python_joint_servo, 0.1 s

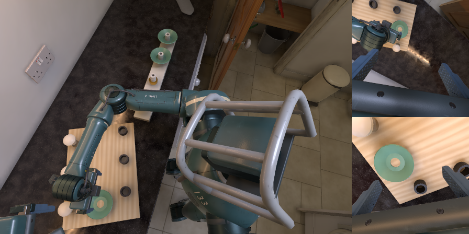R joints 90 14 -82 86 -91 98 85, 466 -6 133, 0 1 -100, -22 -98 -1, 110. L joints 152 5 -135 51 -24 110 -148, 447 102 476, 0 0 -100, 0 100 0, 110. Torso joints 423. Base. Camera 227 49 903, -11 -38 -92, -99 12 7
right.servo_j([1.563, 0.240, -1.425, 1.504, -1.589, 1.707, 1.480])
right.gripper.move(0.110)
left.servo_j([2.654, 0.085, -2.350, 0.892, -0.424, 1.914, -2.583])
left.gripper.move(0.110)
torso.move(0.423)
base.move(0.000, 0.000, 0.000)

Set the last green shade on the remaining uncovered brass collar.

right.servo_j([1.525, 0.129, -1.461, 1.387, -1.636, 1.649, 1.401])
left.servo_j([2.653, 0.083, -2.349, 0.889, -0.423, 1.915, -2.582])
